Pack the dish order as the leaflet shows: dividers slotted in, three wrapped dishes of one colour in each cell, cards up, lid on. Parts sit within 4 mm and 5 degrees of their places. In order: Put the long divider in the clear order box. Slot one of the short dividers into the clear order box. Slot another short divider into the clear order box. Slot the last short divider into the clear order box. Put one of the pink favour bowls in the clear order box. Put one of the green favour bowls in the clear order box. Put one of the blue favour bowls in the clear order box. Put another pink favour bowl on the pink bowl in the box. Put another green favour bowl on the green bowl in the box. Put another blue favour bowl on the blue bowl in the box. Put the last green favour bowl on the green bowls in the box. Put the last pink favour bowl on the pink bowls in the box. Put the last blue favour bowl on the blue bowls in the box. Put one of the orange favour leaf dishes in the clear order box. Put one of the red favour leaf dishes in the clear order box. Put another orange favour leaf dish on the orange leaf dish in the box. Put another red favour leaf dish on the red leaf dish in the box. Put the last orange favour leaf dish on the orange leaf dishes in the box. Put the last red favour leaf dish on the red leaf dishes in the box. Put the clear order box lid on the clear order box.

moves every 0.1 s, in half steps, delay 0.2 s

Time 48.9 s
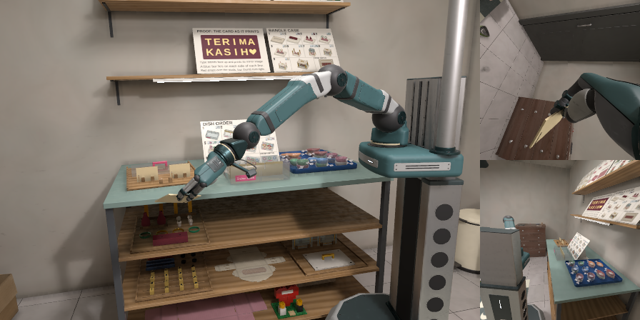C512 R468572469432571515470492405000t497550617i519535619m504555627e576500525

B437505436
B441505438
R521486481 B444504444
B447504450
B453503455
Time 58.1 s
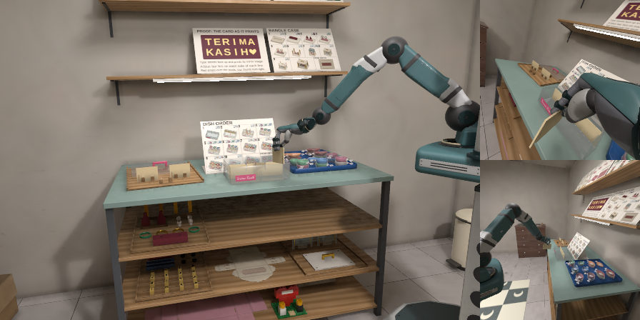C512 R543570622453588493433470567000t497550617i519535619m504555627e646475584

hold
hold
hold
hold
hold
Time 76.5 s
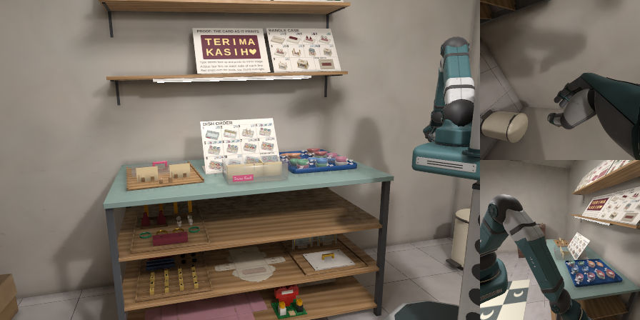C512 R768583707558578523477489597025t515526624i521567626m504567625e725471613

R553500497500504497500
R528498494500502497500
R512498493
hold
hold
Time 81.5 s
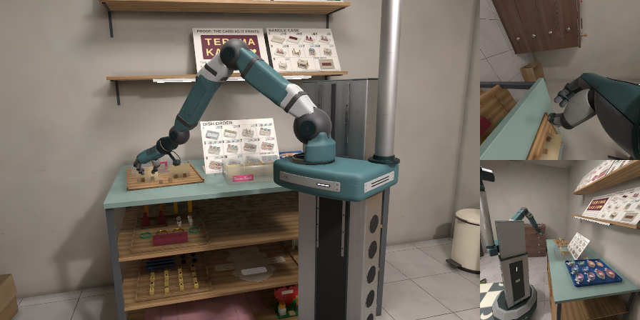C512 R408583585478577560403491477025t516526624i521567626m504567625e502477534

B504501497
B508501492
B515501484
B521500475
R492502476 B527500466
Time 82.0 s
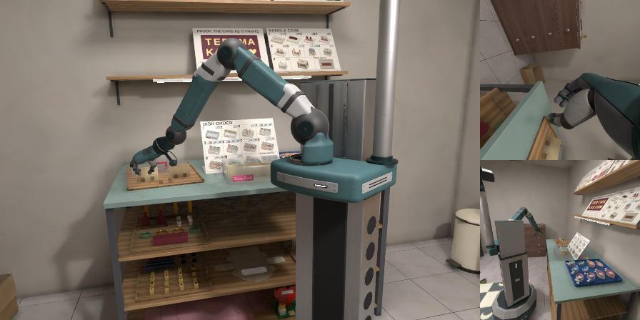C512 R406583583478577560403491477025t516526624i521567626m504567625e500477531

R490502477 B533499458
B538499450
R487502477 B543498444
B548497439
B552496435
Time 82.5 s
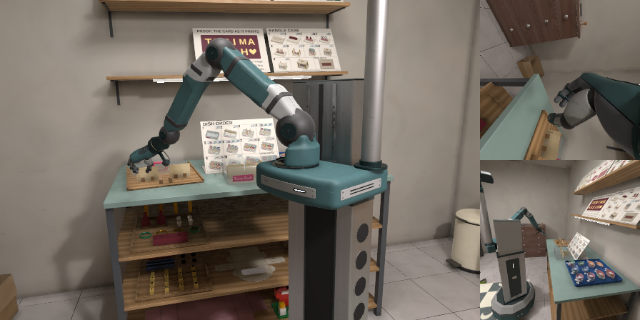C512 R403583589484577562401491487025t516526624i521567626m504567625e490477528

B557496432
B562495428
R495518524 B564494426
B566493424
R500496493 B570493424
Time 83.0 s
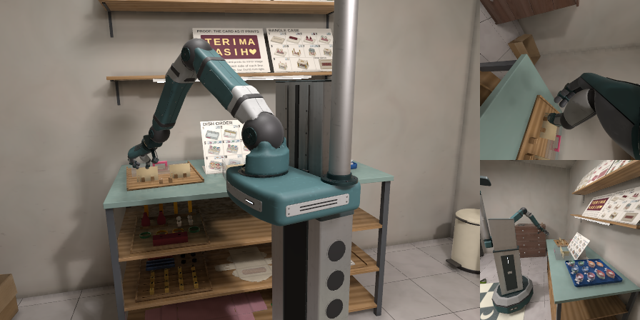C512 R399583606501576564401491513025t516526624i521567626m504567625e471478528

B572493425
B573493424
B574493423
B575493424
B575493424
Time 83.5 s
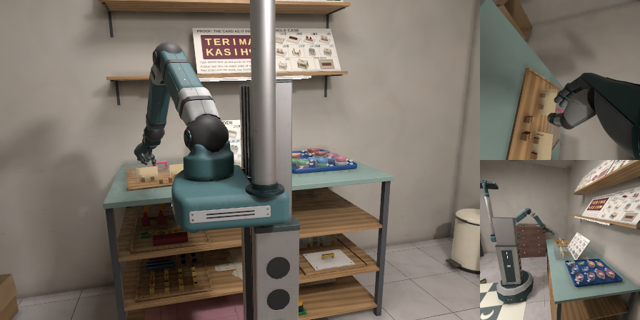C512 R401583629520576561409491541025t516526624i521567626m504567625e449479534

B575493424
B575493425
B572494427
B570494429
B568494431
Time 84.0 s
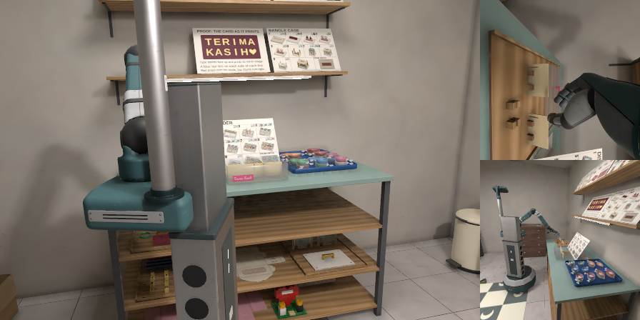C512 R406583648537576554423492564025t516526624i521567626m504567625e427478545

R516502501 B566495434
B562495439
B559496442
B555496447
R516502498 B551497451
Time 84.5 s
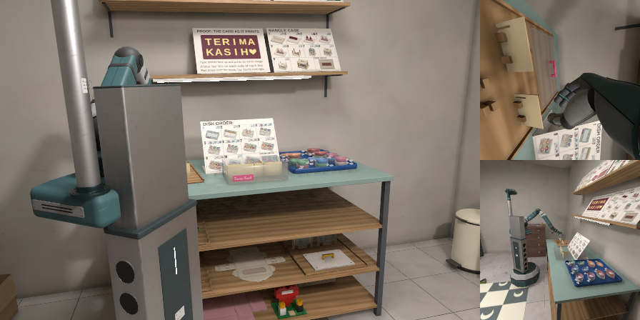C512 R419583665549576542444491582025t516526624i521567626m504567625e411478560

B546497457
B542498463
B537498468
B531499473
B525499480
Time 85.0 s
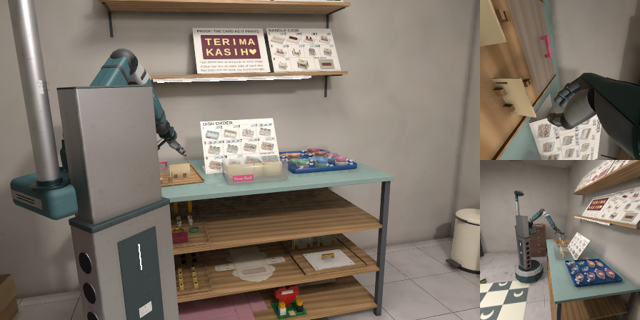C512 R431583676557576530462491592025t516526624i521567626m504567625e402478574

R515502493 B519499486
R512500493 B514499490
B508499495
hold
R517502492
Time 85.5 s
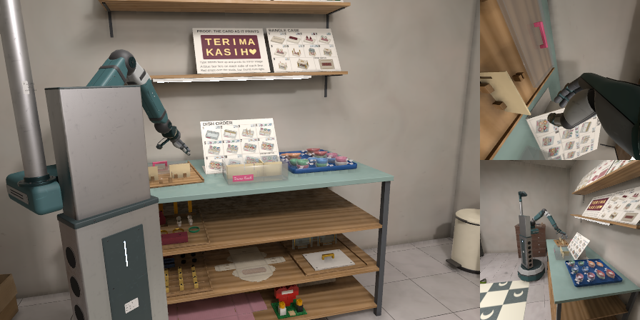C512 R435583680559576526469491595025t516526624i521567626m504567625e398478582

hold
hold
hold
hold
hold
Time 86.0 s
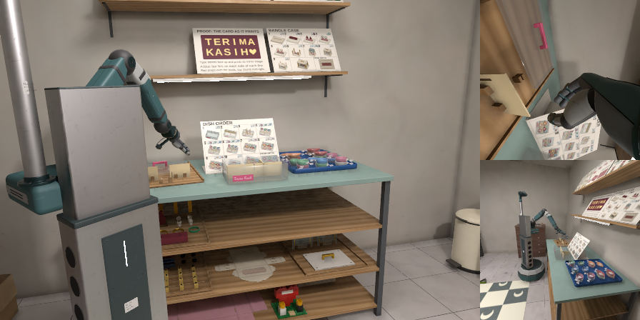C512 R434583681559576526469491595025t516526624i521567626m504567625e397478582

hold
hold
R513506490 B500500500
R505518481502496499500
R495530471500494497500
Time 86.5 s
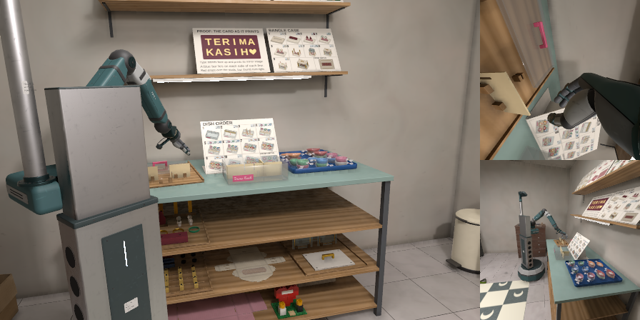C512 R435583680559576526469491595025t516526624i521567626m504567625e397478582

R489538466502494496500
R489544463502494496500
R495546471500494497500
R504544482
R511540489
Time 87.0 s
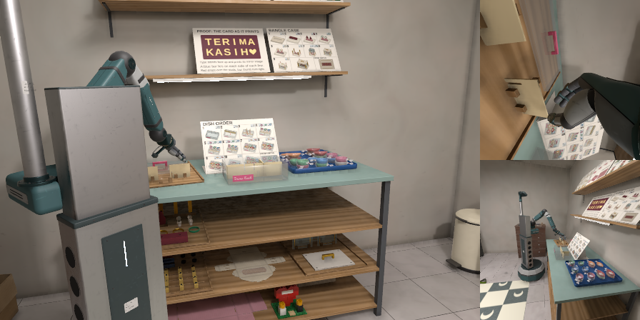C512 R429592674561574529465492593025t516526624i521567626m504567625e396479583

R514530492
R514516495
hold
hold
hold
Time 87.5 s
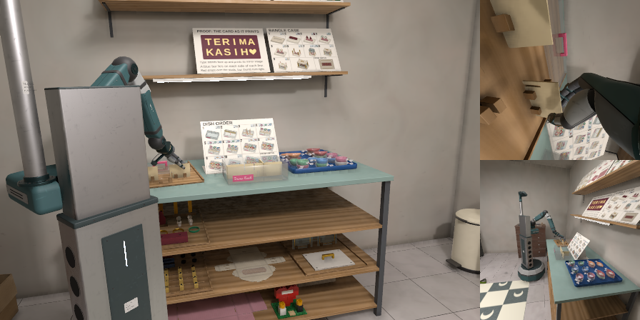C512 R428599673561574530464492593025t516526624i521567626m504567625e397484587

Rt500504500i500494499m500496500
hold
Rt500504500i500495500m500496500
Rt499504500i500496500m500496500
Ri500496500m500496500
Rt500504500i500495500m500496500
Rt500504500i500496500m500496500
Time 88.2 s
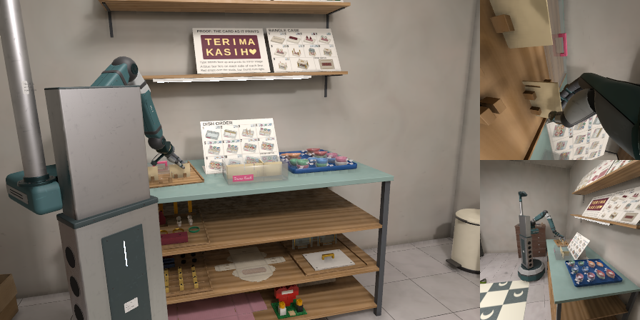C512 R428599673561574530464492593015t515531624i521560625m504562625e397484587

Rt500504500i500495500m500496500
Rt500504500i500495500m500495500
Rt500504500i500495500m500495500
Rt500504500m500495500
Rt501507498i500495498m500499499
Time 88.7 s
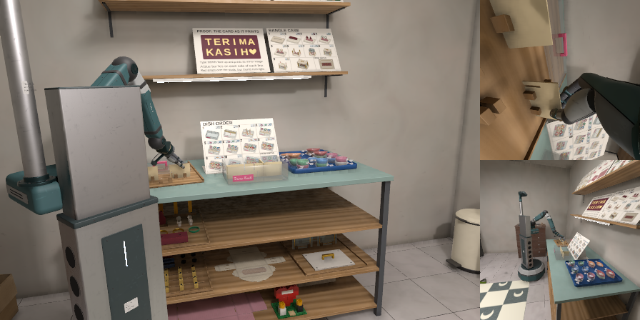C512 R428599673561574530464492593003t515537624i521554626m504555625e397484587

Rt502518493i499488494m500496497
Rt503528486i498482490m500493495
hold
Rt503528487i498480491m501491496
hold
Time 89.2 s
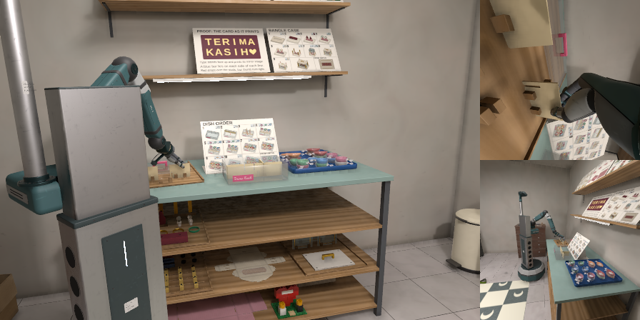C512 R428599673561574530464492593000t515539624i521552625m504553625e397484587

Rt504527487
Ri499480490
hold
hold
hold
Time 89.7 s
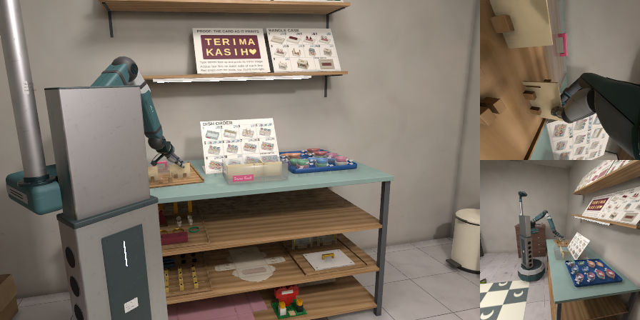C512 R428599673561574530464492593000t515540624i520551626m505553625e397484587

R515496493
R515478493
R515454493
R515430493
R515414493
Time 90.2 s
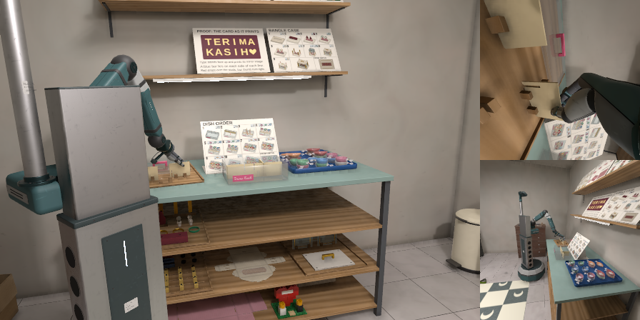C512 R428595673561574530464492593000t515540624i521551625m505552625e397482586

R509410495501498502500
R493420498501494502500
R458446502500488500500
R428474505500482500500
R410492508501480502500
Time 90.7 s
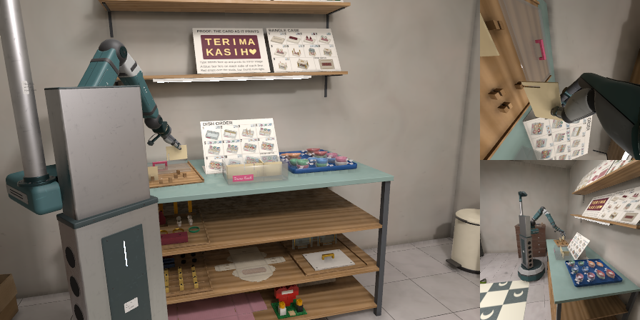C512 R424573673560573532462491592000t515540624i521551625m505553625e392469575

R405500510500480503500
R402504510500478503500
R402504510500478500500
R400504511500478500500
R400502511500478503500
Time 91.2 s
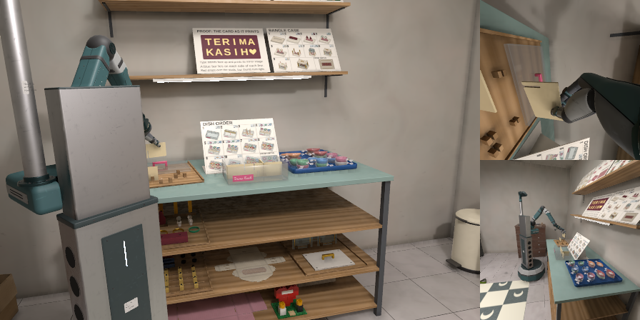C512 R396572676554573542446492584000t515540624i521551625m505553625e382466573

R399502512500478503500
R399502512500478503500
R397504514500478503500
R396504512500478503500
R396502512500480503500
